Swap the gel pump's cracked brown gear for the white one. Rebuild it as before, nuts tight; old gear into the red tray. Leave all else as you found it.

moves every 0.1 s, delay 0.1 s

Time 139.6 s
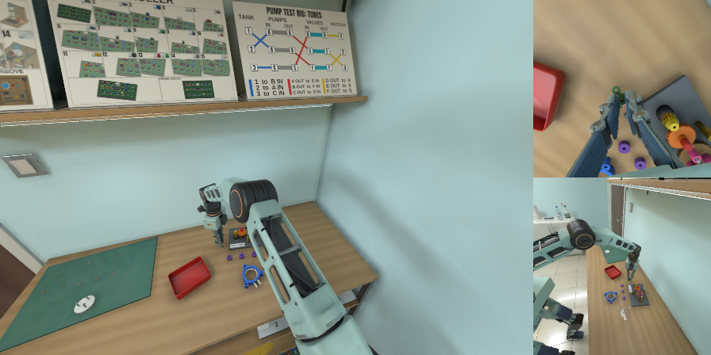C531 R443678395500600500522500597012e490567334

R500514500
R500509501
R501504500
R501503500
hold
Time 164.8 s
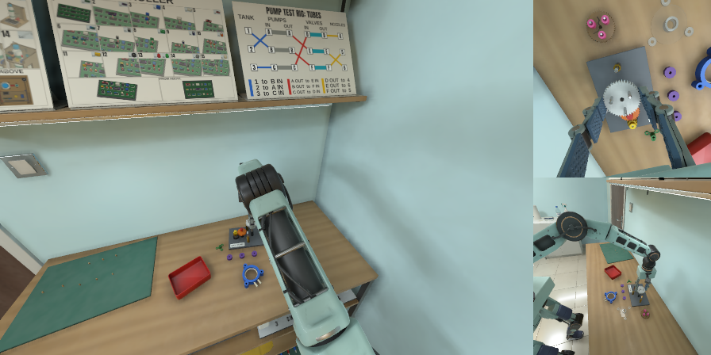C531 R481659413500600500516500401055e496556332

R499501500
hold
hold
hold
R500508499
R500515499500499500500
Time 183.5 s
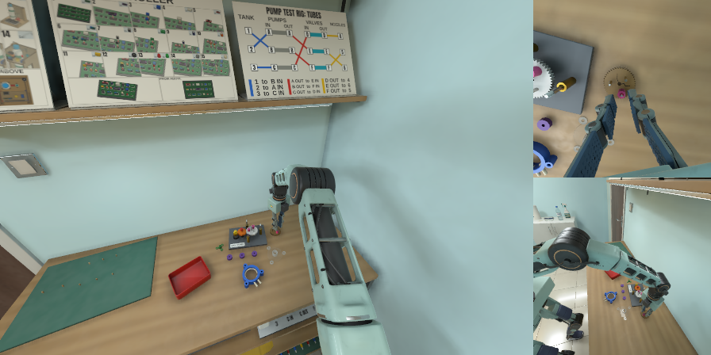C531 R515674418499600500577501563022e526561342

R500503500
hold
hold
hold
R499507499
R499514499
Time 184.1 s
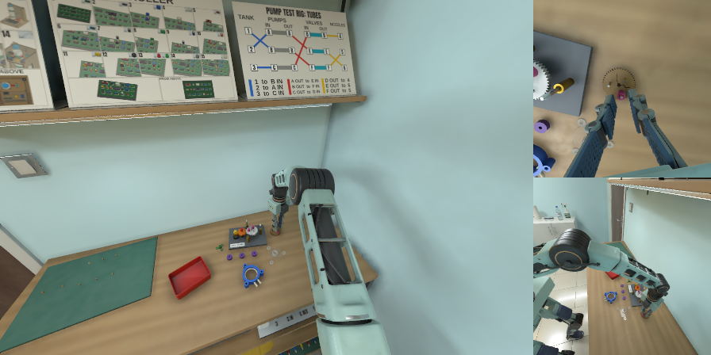C531 R515675418500600500578500563022e526562342

R499515499
R500509500
R500504500
hold
hold
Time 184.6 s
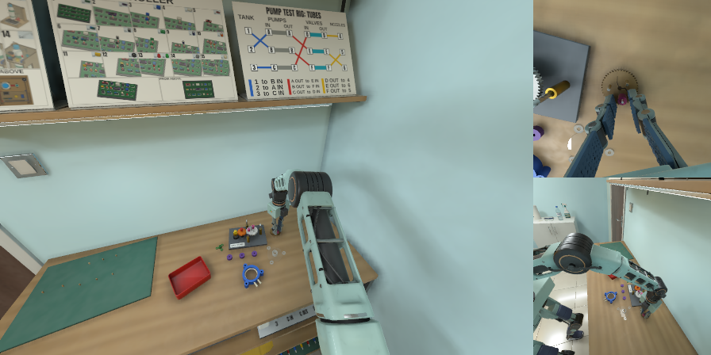C531 R514680418500600500578500563022e525564343

R500500500500500500478
hold
hold
hold
hold
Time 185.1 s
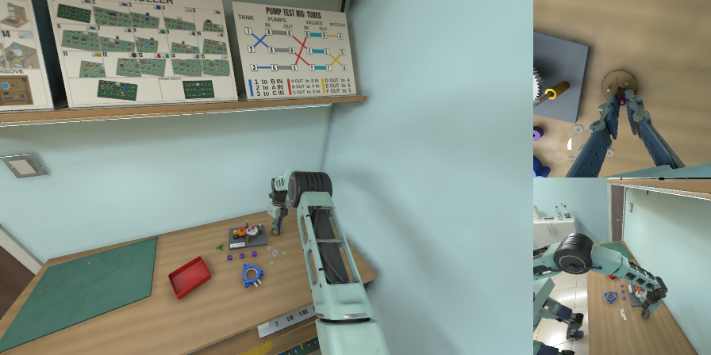C531 R514680418500600500578500563013e525564343

hold
hold
hold
R500491500
R499481500
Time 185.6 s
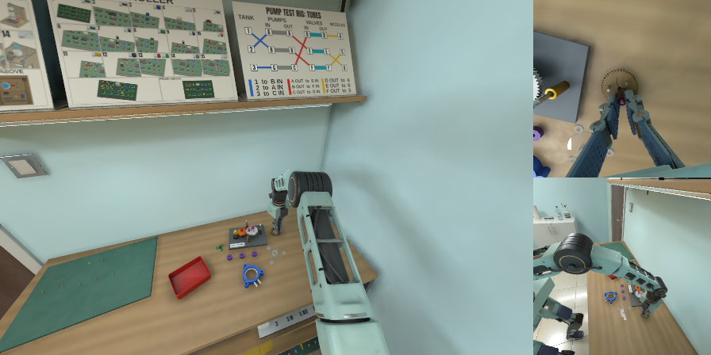C531 R514679418500600500578500563012e525563343

R496469498
R491463497500499500500
R480462495
R470468492499498499500
R462475490
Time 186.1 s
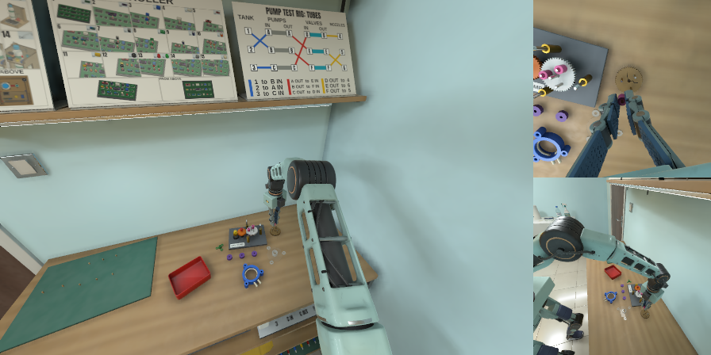C531 R506661415500600500576500565012e522553338

R458481489500498500500
R459490488500497500500
R461499489500497500500
R470510492
R483518495500499501500
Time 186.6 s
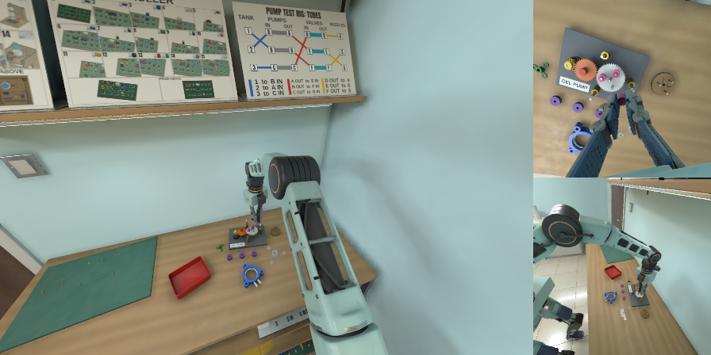C531 R486657410501600500574499568012e512550335

R493517498
R498512499
R500506500
R501503500
hold
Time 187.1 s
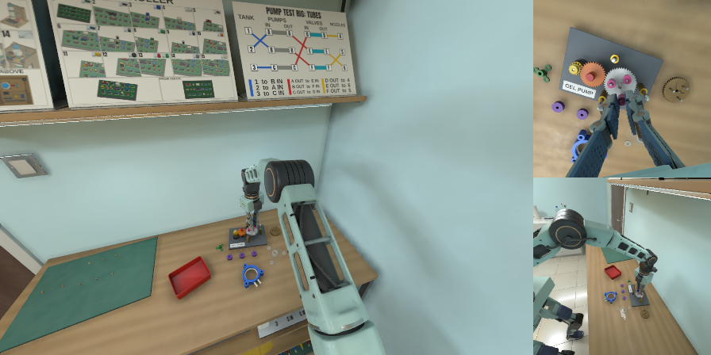C531 R484663409500600500573500568012e511553336

R500500500
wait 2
R500501501
R500503501
R500504500
R500504500
R500505500
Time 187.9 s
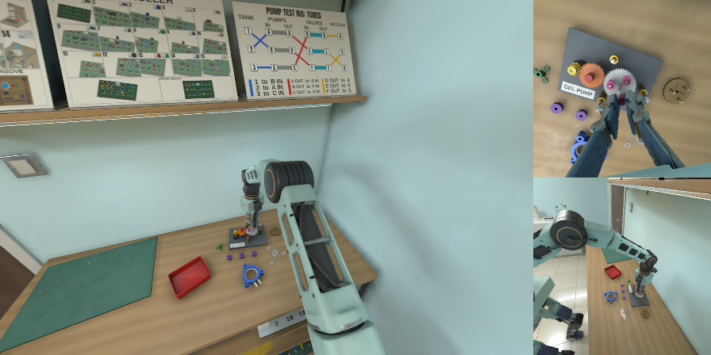C531 R484664410500600500573500568012e511554336

R500505500
hold
hold
hold
R500505500
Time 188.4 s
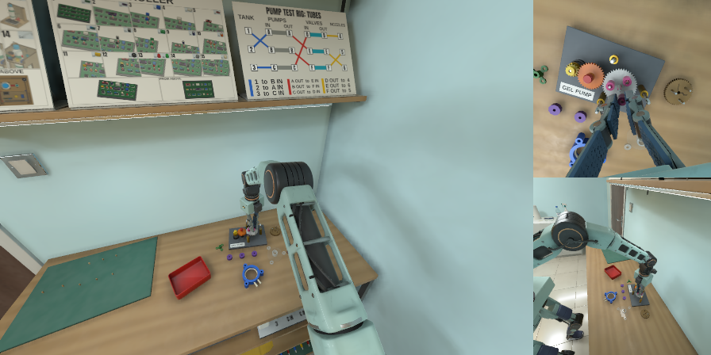C531 R484666410500600500573500568012e510554336

R500510500
R500510500
R500506500500500500510
hold
R500501500
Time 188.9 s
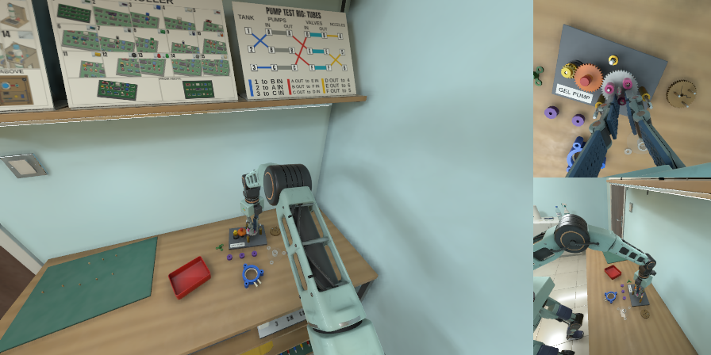C531 R484669410500600500573500568022e510556337

hold
R500499500
R500490500
R499479500e497489493
R495467498500498500500
R488463496500495500500
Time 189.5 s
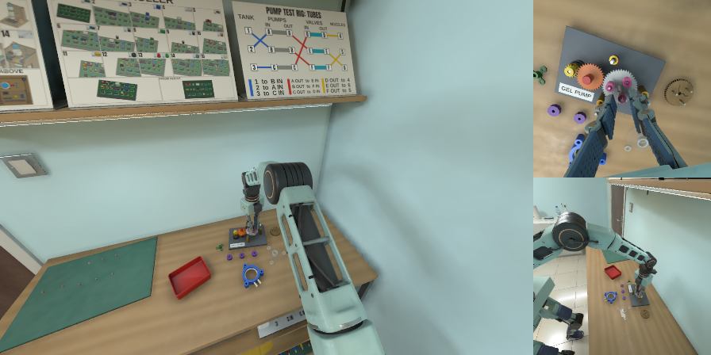C531 R483663409500600500573500568022e509552335

R476477492500490500500
R463496488500485500500
R457509485499482499500
R458514485500482499500
R457517486500482500500
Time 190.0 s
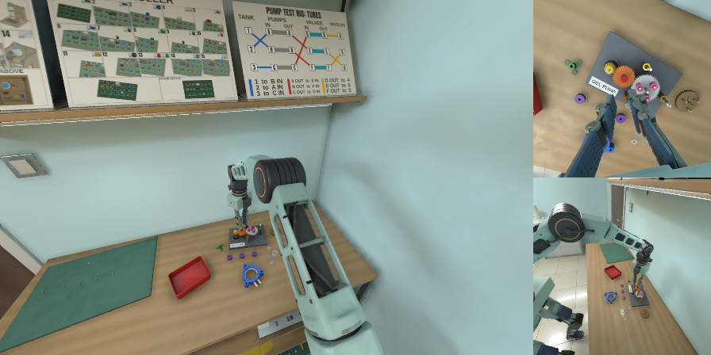C531 R467657404500600500554500584022e502552332

R458520486500482500500
R459522486500483501500
R462522487500484501500
R473524491500489500500
R485525495500494500500
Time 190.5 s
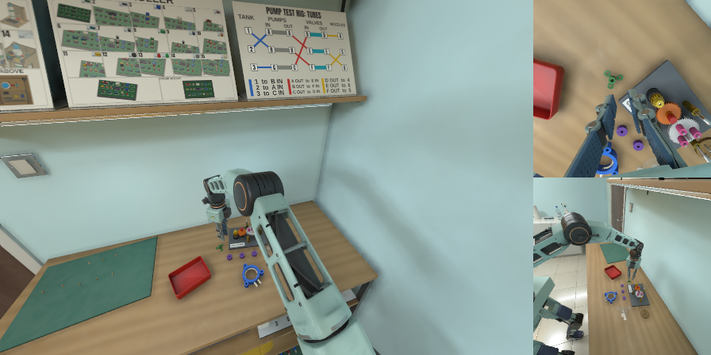C531 R445669397500600500526500597022e491562333

R494520498500497501500
R498513499
R500506500
R500503500
hold
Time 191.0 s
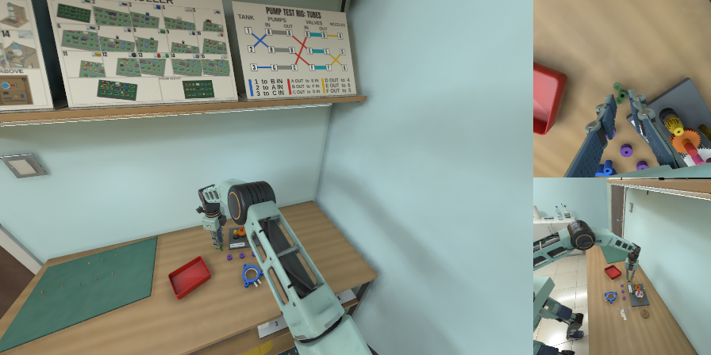C531 R443676396500600500522500598022e490566334

hold
hold
R501506500
R501512500
R501513500
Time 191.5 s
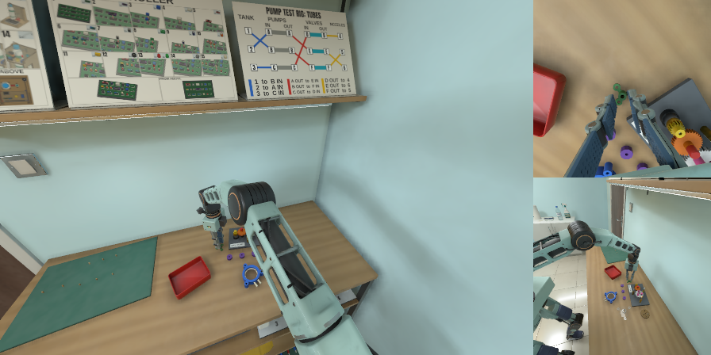C531 R443679396500600499522501598022e490568334

R500508500
R500503500
R500501500
R500501500500500500478
hold
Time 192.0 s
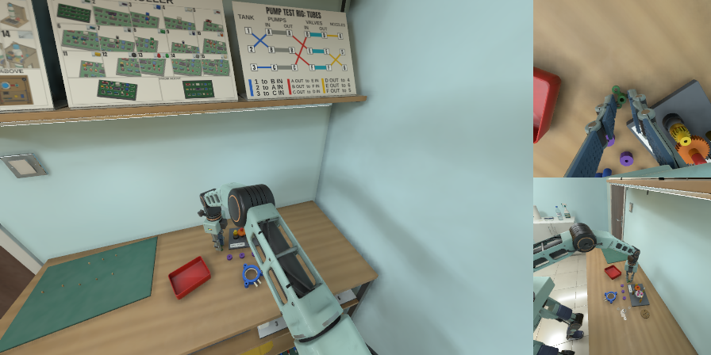C531 R443682396500600500522500598020e489569335

hold
hold
hold
hold
hold
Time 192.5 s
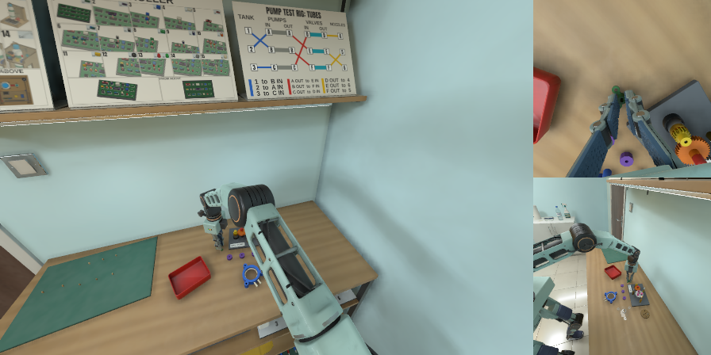C531 R443682396500600500522500598012e489569335

hold
R500489500
R502477501
R513469506
R526467512500499500500
R535467516500498500500
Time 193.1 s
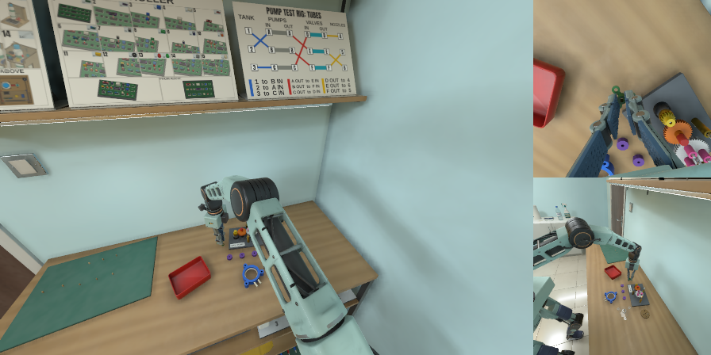C531 R448670398500600500521500598012e494561334

R538469517
R541473517499499499500
R542476519500498499500
R543482519500498500500
R542489518500498500500
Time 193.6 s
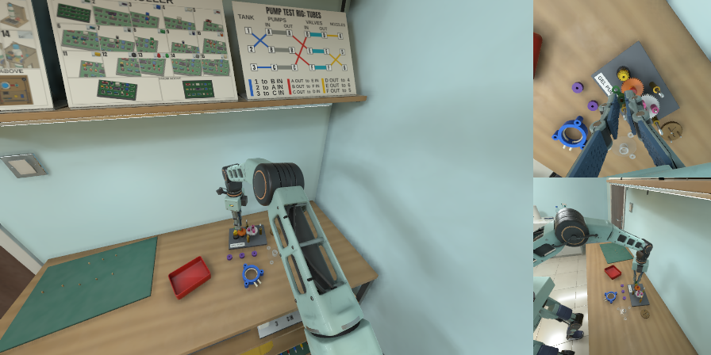C531 R471656408500600500518500598012e508553335

R533503515
R521514510
R510518505
R504513501
R500507500
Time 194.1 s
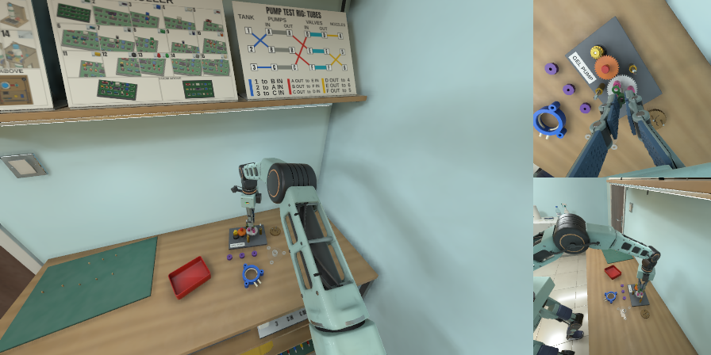C531 R481660412500600500517500599012e513556338

R499504500
hold
hold
hold
R500501499500499500500
R500503499
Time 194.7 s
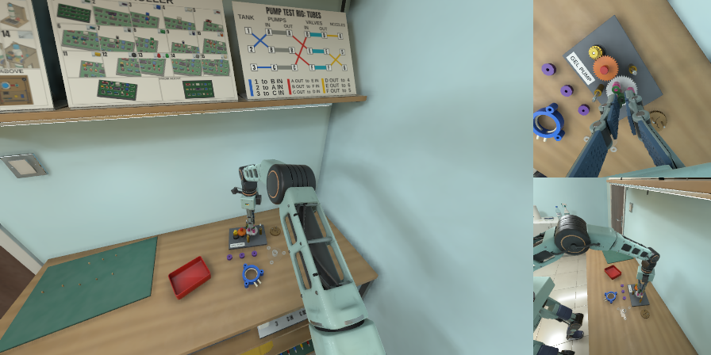C531 R481662412500600500517500599012e512556338

R500504500
R500505500
R500505500
R500505500
R500504500
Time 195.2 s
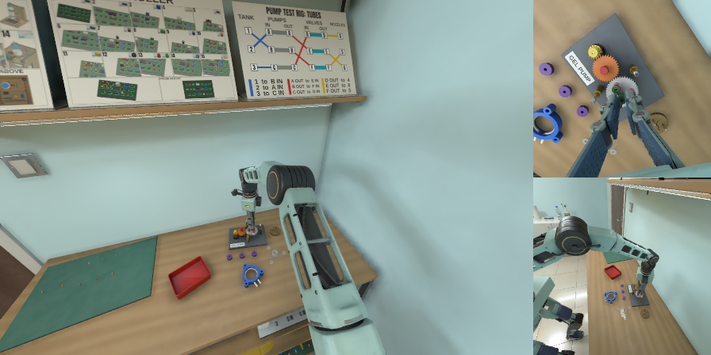C531 R481664412500600500516500599012e512558339

R500504500
hold
hold
R500501500500500500512
hold
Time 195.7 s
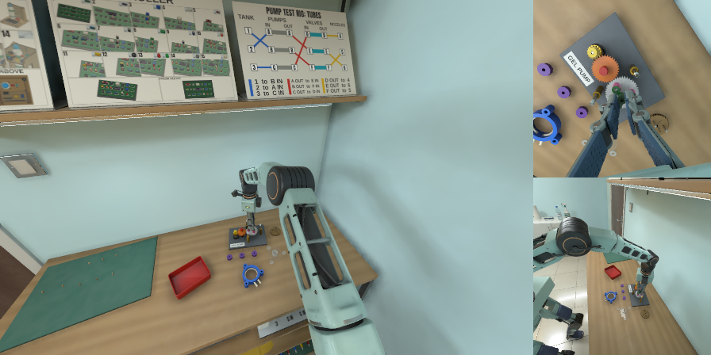C531 R481665412500600500516500599012e512558339

hold
hold
R500498500
R500489500
R500479498
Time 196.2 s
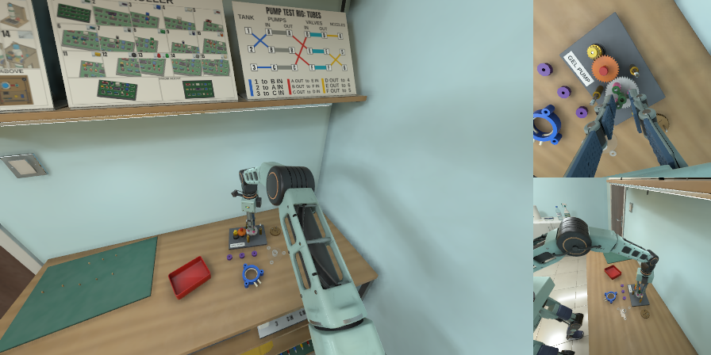C531 R481664412500600500516500599024e512557338

R501474486500502500500
R501477472500503500540
R501488459500504500540
R501500451499505500540
R502506448499505500540
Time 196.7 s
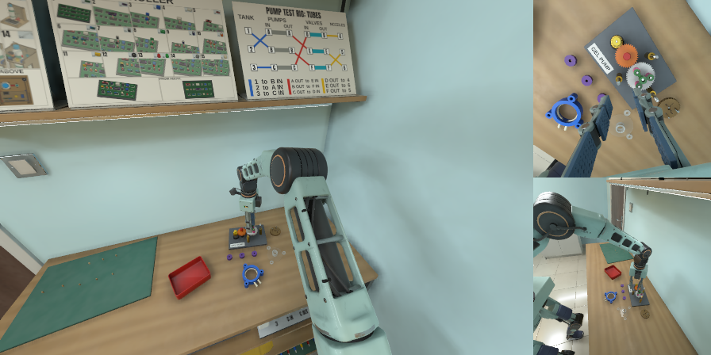C531 R481655396500600501522499597050e514540328

R502508448499505500540
R502512449499505500538
R502517450499505500500
R502520451499505499500
R501520456499505499500
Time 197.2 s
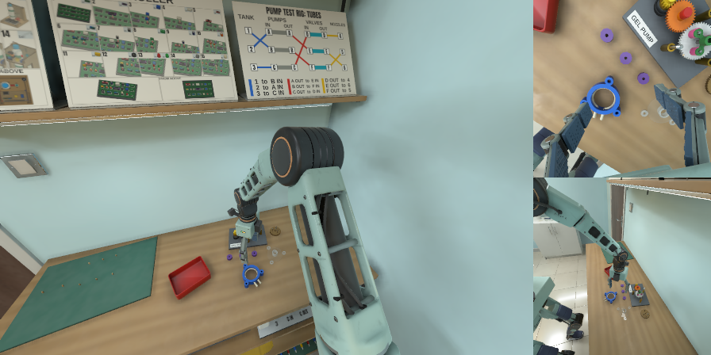C531 R482663368500600501531499595101e513529316

R501523469499504500500
R501525481
R501521491
R500514497
R500507500
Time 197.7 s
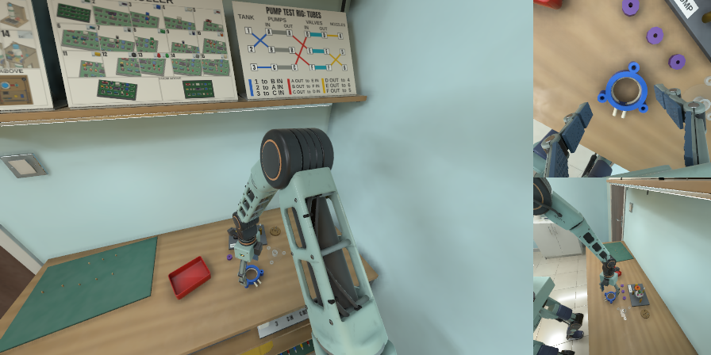C531 R482674359500600500535500594101e510531318

R500503500
R500501500
hold
hold
R500507500
R500514500
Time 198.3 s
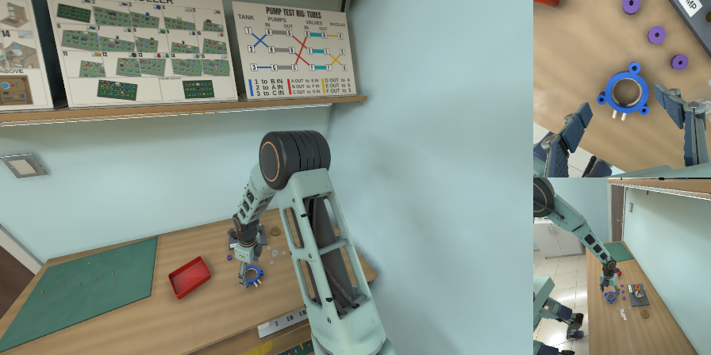C531 R482675359500600500535500594101e509532319

R499517501
R500515500
R500511500
R500507500
R500503500
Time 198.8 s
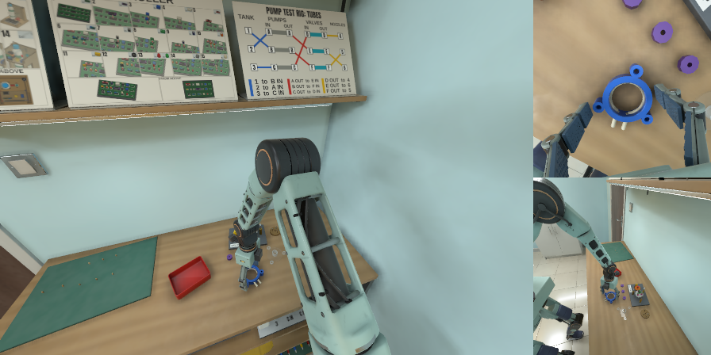C531 R482682359500600500535500594101e507537323

hold
hold
R500500500500500500460
R500500500500500500460
R500500500500500500460
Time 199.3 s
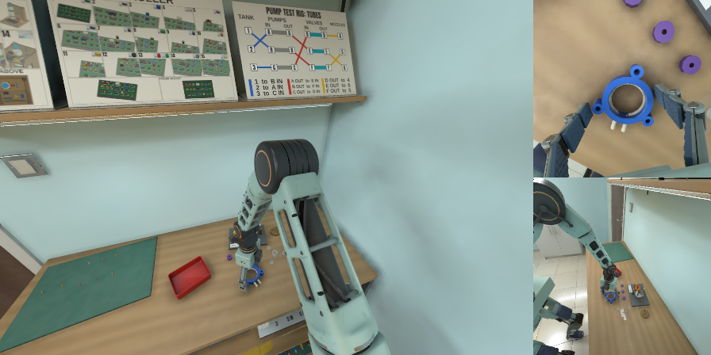C531 R482683359500600500535500594094e507537323

R500500500500500500460
R500500500500500500490
R500500500500500500490
R500500500500500500490
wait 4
R500490500
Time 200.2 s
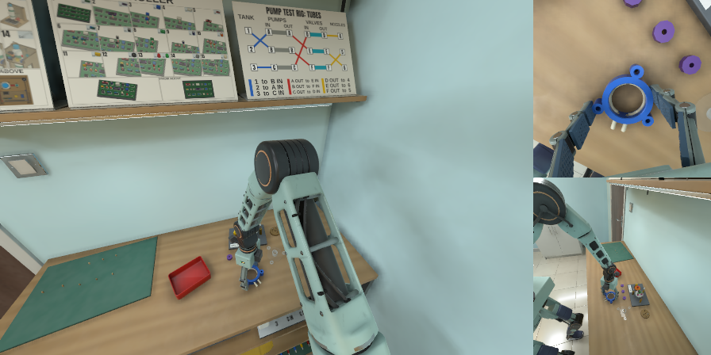C531 R482683359500600500535500594089e507537323

R500478503
R499469514
R498467527
R498466537
R498467540
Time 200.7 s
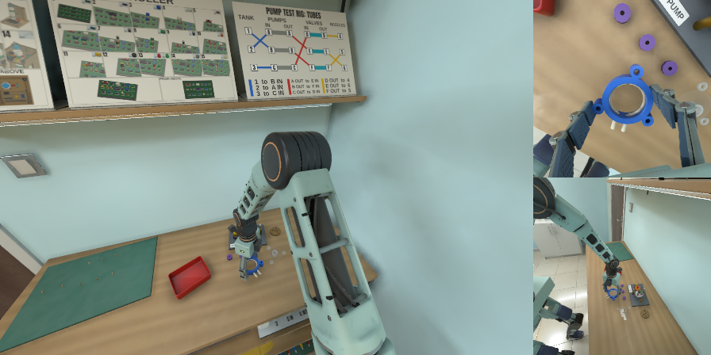C531 R482669367500600500535500594089e512531319

R498470542
R498474544
R498479547
R497486549
R497490550
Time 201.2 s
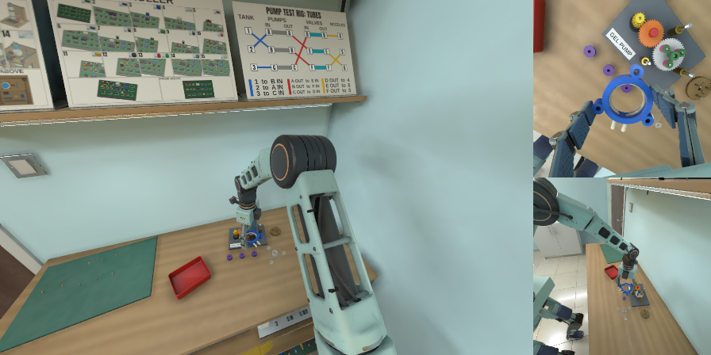C531 R481655391500600499535501594089e514539327

R498493548
R499503538
R499514525
R499516513
R499512504
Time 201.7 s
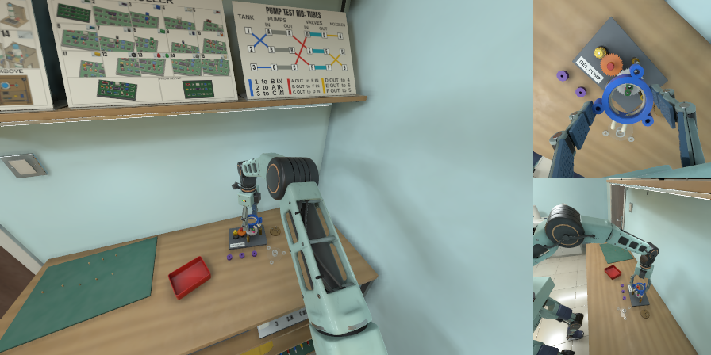C531 R481657410500600499535501594089e512553336

R499506500
R500503500
R500501500
hold
hold
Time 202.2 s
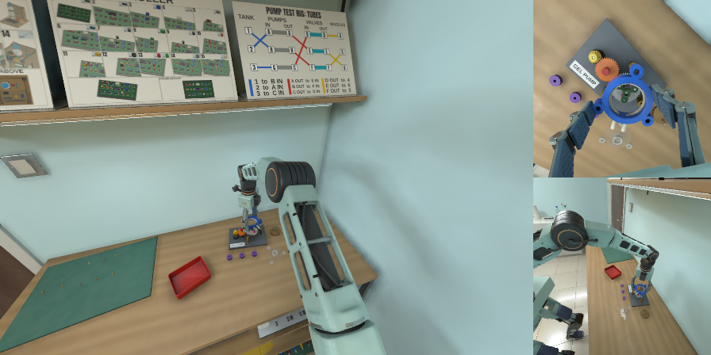C531 R480659411500600500535500594089e512554336

R500501500
R500503500
R500504500
R500504500
R500504500
R500504500
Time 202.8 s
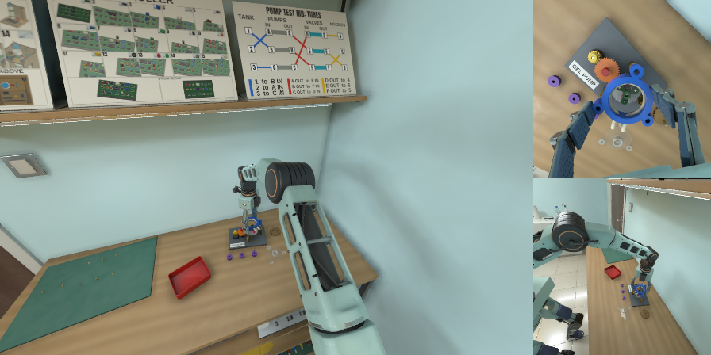C531 R480661410500600500535500594089e511555337

hold
hold
hold
R500506500
R500513500
